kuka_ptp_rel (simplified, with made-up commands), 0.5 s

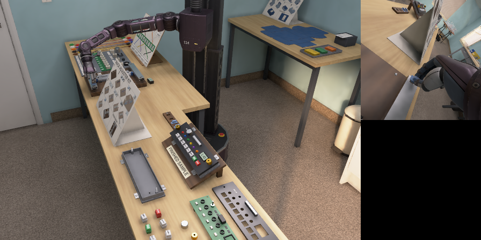R joints 72 69 -85 49 132 -63 -79, 500 -477 853, 4 2 -100, 71 70 4, 3, tips 13 31 104, 19 47 105, 6 47 105, -8 34 49, -17 32 45. Torso joints 614. Base. Camera 1884 649 1707, -77 -32 -55, -38 93 0

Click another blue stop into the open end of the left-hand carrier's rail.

PTP_REL {A1 -2.12, A2 -0.65, A3 0.71, A4 -1.08, A5 1.38, A6 1.00, A7 -1.89}
GRIP(0.0)
